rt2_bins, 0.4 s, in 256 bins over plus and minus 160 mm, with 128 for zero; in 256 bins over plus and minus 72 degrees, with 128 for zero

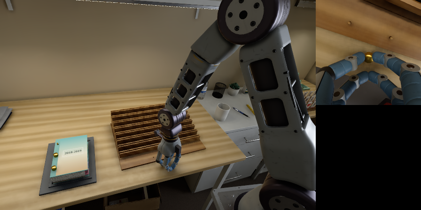R 510 -277 817, -7 10 -99, -85 -53 0, 10, tips 19 -12 146, 18 14 146, -18 5 145, -18 -6 145. Base. Camera 693 164 1458, -19 -79 -58, -98 16 10

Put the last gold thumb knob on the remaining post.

0 136 126 144 129 127 139 255 128 124 130 128 134 131 128 134 132 128 122 131 128 128 128
